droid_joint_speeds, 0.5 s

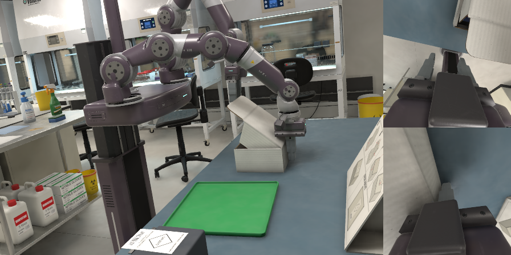R joints -20 72 12 52 0 45 -72, 552 -5 30, -2 0 -100, 100 4 -2, 0. L joints -7 10 21 125 1 29 10, 323 156 211, -8 0 -100, 5 -100 -1, 58. Torso joints 817. Base. Camera 802 -1218 461, -43 87 -23, 90 41 -14

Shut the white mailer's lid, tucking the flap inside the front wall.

[0.00, 0.00, 0.00, 0.00, 0.00, 0.00, 0.00, 1.00, -0.48, 0.21, -0.08, -0.29, 0.14, 0.25, 0.38, 0.39, 0.000, 0.000, 0.000, 0.000]
